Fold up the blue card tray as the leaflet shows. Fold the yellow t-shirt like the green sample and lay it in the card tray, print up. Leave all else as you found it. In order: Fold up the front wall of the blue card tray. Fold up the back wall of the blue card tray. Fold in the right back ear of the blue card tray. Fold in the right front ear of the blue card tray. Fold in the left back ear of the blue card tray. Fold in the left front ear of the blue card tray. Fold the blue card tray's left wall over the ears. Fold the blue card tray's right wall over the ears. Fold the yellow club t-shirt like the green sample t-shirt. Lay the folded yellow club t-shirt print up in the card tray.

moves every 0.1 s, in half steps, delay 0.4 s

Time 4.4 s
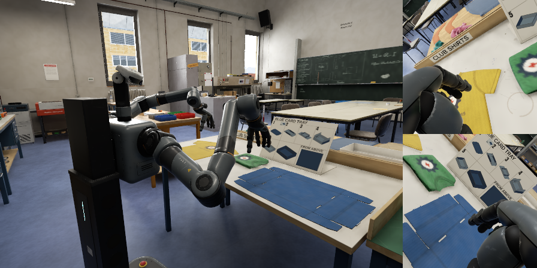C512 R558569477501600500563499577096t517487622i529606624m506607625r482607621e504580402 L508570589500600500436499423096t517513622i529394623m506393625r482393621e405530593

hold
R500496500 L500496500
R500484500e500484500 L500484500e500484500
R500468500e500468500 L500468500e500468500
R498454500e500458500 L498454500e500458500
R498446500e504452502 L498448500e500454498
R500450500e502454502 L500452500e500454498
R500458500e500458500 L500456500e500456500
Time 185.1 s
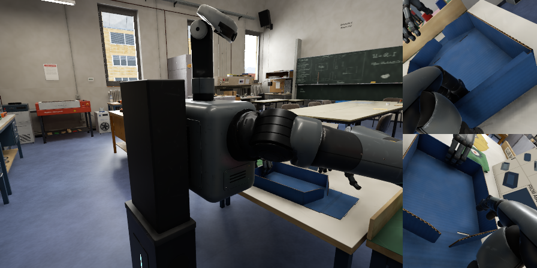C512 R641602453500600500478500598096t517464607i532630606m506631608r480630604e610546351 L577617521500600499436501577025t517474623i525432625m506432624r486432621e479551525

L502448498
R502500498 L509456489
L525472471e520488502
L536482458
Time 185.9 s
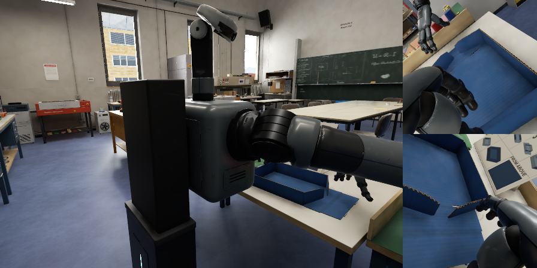C512 R648607443500600500499500600096t517464607i532630606m506631608r480630604e608545343 L580601518500600499436501577025t517474623i525432625m506432624r486432621e480545527

L541508451
L532508462
L514504482
hold
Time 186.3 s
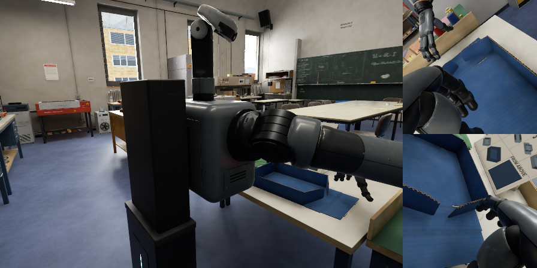C512 R648607443500600500499500600096t517464607i532630606m506631608r480630604e608545343 L589599508500600499436500577025t517474623i525432625m506432624r486432621e487547526

hold
hold
R500500500
hold
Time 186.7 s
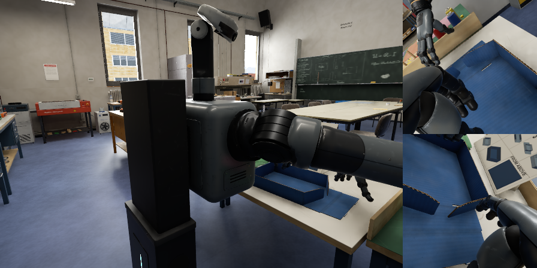C512 R648607443500600500499500600096t517464607i532630606m506631608r480630604e608545343 L595600500500600499436500577025t517474623i525432625m506432624r486432621e493549524

L500498498
hold
L498498500
hold
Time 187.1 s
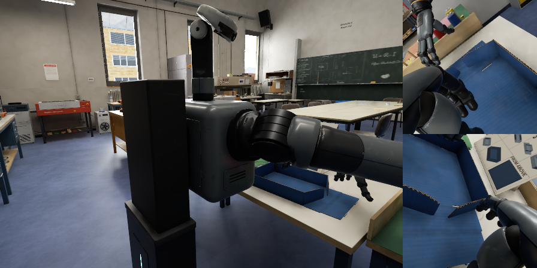C512 R648607443500600500499500600096t517464607i532630606m506631608r480630604e608545343 L595600500500600499436501577025t517474623i525432625m506432624r486432621e493549524

hold
hold
Lt500508502i501490501m500496501r500499500
Lt499528501i503469498m500481501r499488501
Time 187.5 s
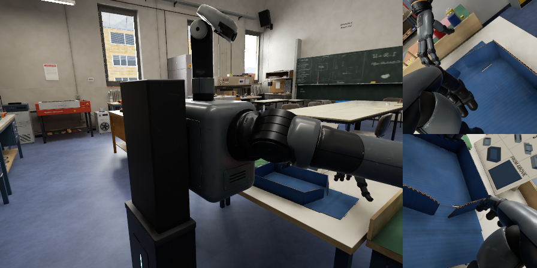C512 R648607443500600500498500600096t517464607i532630606m506631608r480630604e608545343 L595600500500600499436501577025t517474623i525432625m506432624r486432621e493548524

Lt500545495i505451489m500462496r497471499
Lt500552483i505455485m500449486r496453491
Li504468484m500456483r495451483
Lt501520487r497467484
Lt500513491i501493495m500489493
Li500498498r499495496
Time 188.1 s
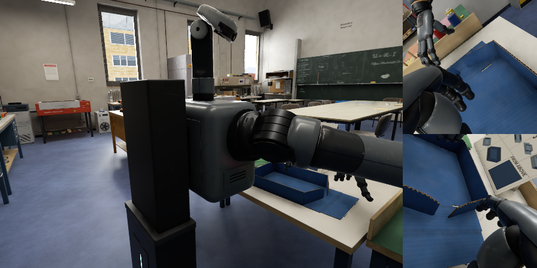C512 R648607443500600500498500600096t517464607i532630606m506631608r480630604e608545343 L595600500500600499436501577075t516499625i528403623m506413625r484419622e493548524

Lt500503496
Lt500501498
Ri500499501m500499500
Rt500504504i499494506m500480507r501492505
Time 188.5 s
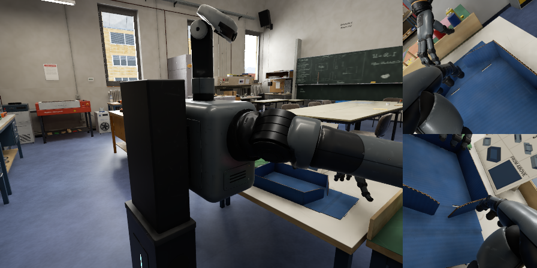C512 R648607443500600500499500600096t517464607i532630606m506631608r480630604e608545343 L595600500500600499436501577096t517534611i532371607m506370608r480371605e493548524

Rt500512510i498485513m500445503r504459510
Rt500520513i498478515m500423479r507421489
Rt500518510i498481511m500438463r506424465
Rt500512506r503455457
Rt500506503
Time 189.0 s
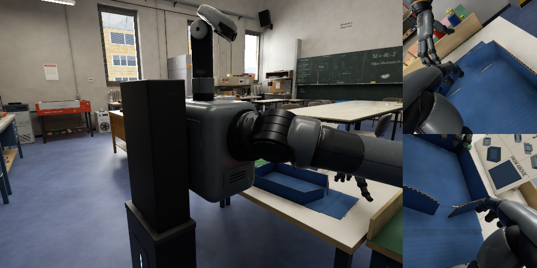C512 R648607443500600500499500600096t517465609i531627610m506618612r480625607e608545343 L595600500500600499436501577096t517536607i532370607m506368607r480370604e493548524

Rm500498494
Rr500500494
R500502500t500506502i499490502m500499498r500500496 L502508498
R500506500t500511502i499484501 L502524496e504500500
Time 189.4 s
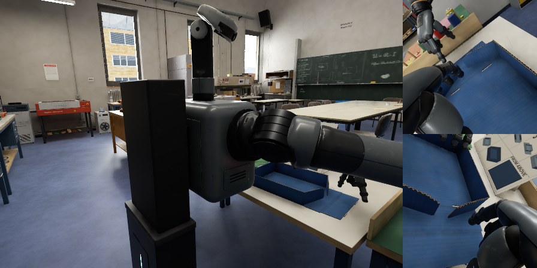C512 R648607443500600500499500600073t517486621i529606623m506545579r487541575e608545343 L595600500500600499436501577096t517536607i532370607m506368607r480370604e493548524

R500510498t500514501i499485498 L504538496e508506497
R502512498t499511499i499489493 L506540495e505516493
R502510500t499510494i499489486 L503540494
R500510500t500512486i499489487 L503540494
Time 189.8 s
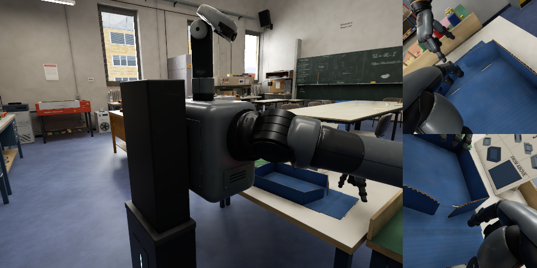C512 R648607443500600500498500600066t517490623i528600625m506544575r487540567e608545343 L595601500500600499436501577096t517536607i532370606m506368607r480370604e493549524

R500510498t500512486i499490492 L502540496
R500510498t500510490i499491497 L502542496
R500510500t500510495i500497499 L500544500
R500510500t500503500i500498499 L498544500
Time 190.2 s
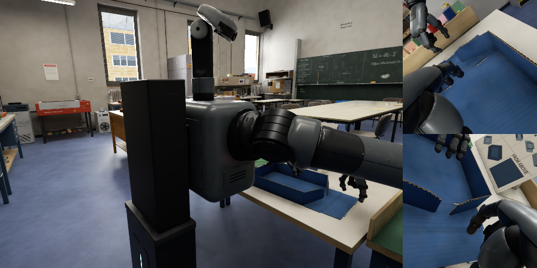C512 R648610443500600500498500600039t517506621i527580614m506544575r487540567e608546343 L596610499500600499436500577096t517536607i532370606m506368607r480370604e494551523

R498510500t501507498i499491497m500500498r500500498 L498536500
R498510500t500502500i500498500m500500499r500500499 L500524500
R500510498t501502499i500497500 L500516500
R502510498t500499500i500504501m500500501r500500501 L500514500
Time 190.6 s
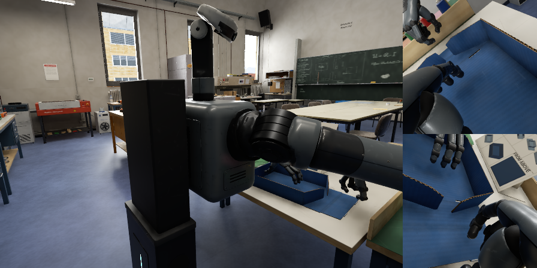C512 R648612443500600500499500600022t517518608i526571609m506544575r487540567e608547343 L596618498500600499436500577096t517536607i532370606m506368607r480370604e495556521

R500510500i500502501 L500512498
R500510500 L500510500
R500510498 L500508500
R500510498 L498510500
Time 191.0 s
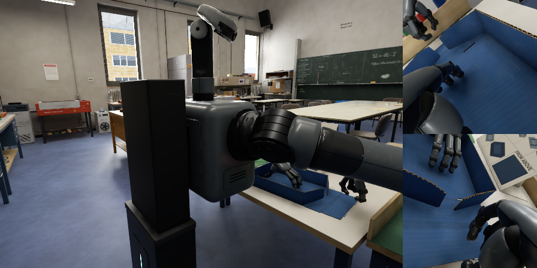C512 R648614443500600500498500600016t518523607i526567608m506544574r487540566e608548344 L596624498500600499436501577096t517536607i532370606m506368607r480370604e496558520

R502512500t500501500 L498512500m500501501
R502512500 L500514500t500501499m500502501
R500510500 L500516500
Lm500502502
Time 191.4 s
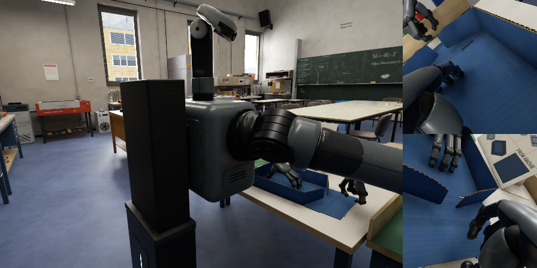C512 R648616443500600500498500600018t518522607i526569609m506544575r487540566e608549344 L596626498501600499436501577096t517536606i532370606m506368607r480370604e496559519

R502502502
hold
Lm500502503
Lm500503503
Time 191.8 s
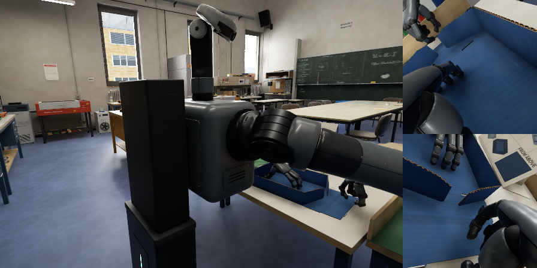C512 R648618442500600500498500600017t518523607i526569609m506544575r487540566e608550344 L597626498501600499436502577096t517537606i532370606m506368606r480370604e496560519

hold
Lm500503503
hold
hold
Lm500503503
R504502504 Lt499500500
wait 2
Lm500504503
hold
Ri499493502
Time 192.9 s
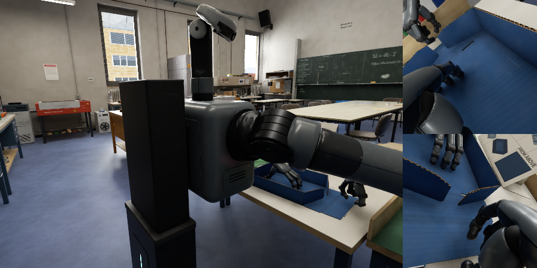C512 R648618443500600500498500600017t518523607i526569609m506544575r487540566e608550344 L597626498502600499436502577096t517537606i532370606m506368607r480370604e496560519

Ri499489496
Ri499488494
Ri499489493
Ri499490492 Lm500504504
Ri499490492
Ri499491491
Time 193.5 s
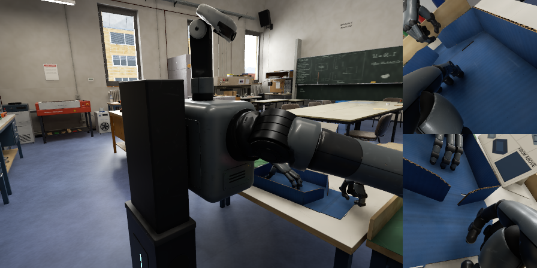C512 R648618443500600500498500600014t518523607i525563609m506544575r487540566e608550345 L597626498502600499436502577096t517537606i532370606m506368607r480370604e496560519

Ri500492491
Ri500493491
Ri500494490
Ri500495490
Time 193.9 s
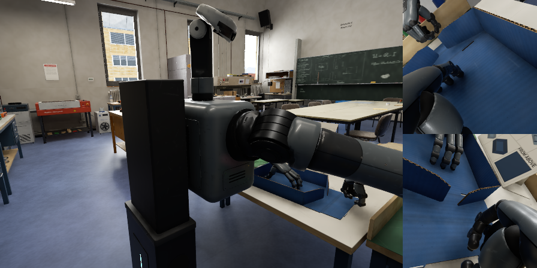C512 R648618443500600500498500600006t518523607i524548597m506544575r487540567e608550345 L597626498502600499436502577096t517537606i532370606m506368608r480370604e496560519

Ri500495490 Lm500505503
Ri500496490
R502504502i500499492
R502514502
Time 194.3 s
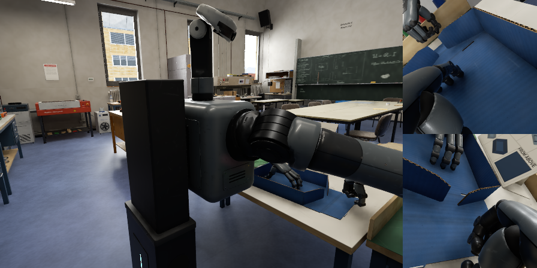C512 R648618443500600500498500600001t518523607i524539585m506544575r487540566e608550345 L597626498502600498436502577096t517537606i532370606m506368608r480370604e496560519

R500526504 Lm500505503
R500532504
R500530504
R500522504 Lm500505503
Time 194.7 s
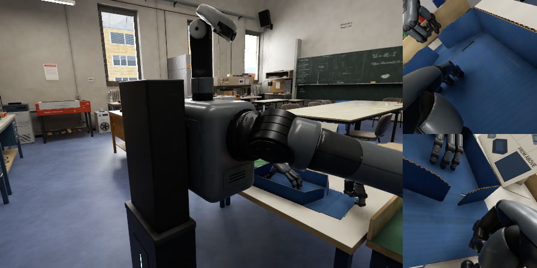C512 R649618443500600500498500600000t518523607i524535574m506544575r487540566e608550345 L597626498502600499436502577096t517537606i532370606m506369608r480370604e496560519

R500512502500502500500 Lt500499501
R500508502
Lm500505503
R502508502
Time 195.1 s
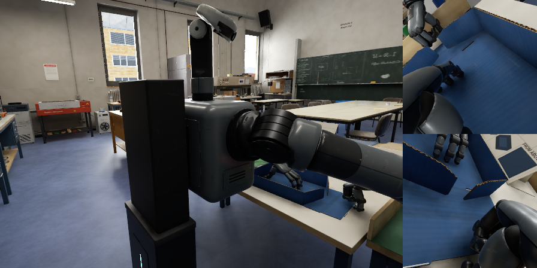C512 R648624443500600500498500600000t518523607i524536573m506544575r487540567e607553346 L597626498502600499436502577096t517537606i532370606m506369607r480370604e496560519

R502508502
R500508502
R500508502 Lt499499501
hold
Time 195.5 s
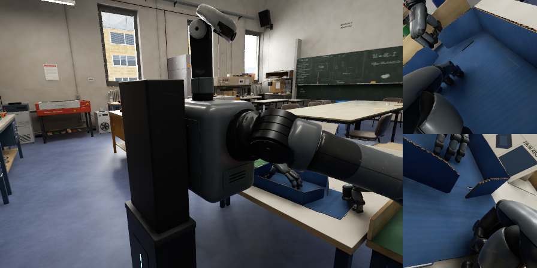C512 R648626443500600500499500600000t518523607i524536573m506544575r487540567e607554346 L597626498502600499436502577096t517537606i532370606m506369607r480370604e496560519

L496516502
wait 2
R499506506
R495506509 Lt500499501m500506504
R493506511
R493506511
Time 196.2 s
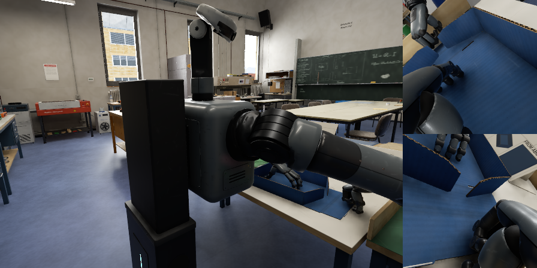C512 R648626443500600500499500600000t518523607i524536573m506544575r487540567e607554346 L597626498502600499436502576096t517537606i532370606m506368607r480370604e496560519

R493506511
R493506509
R495506509
hold
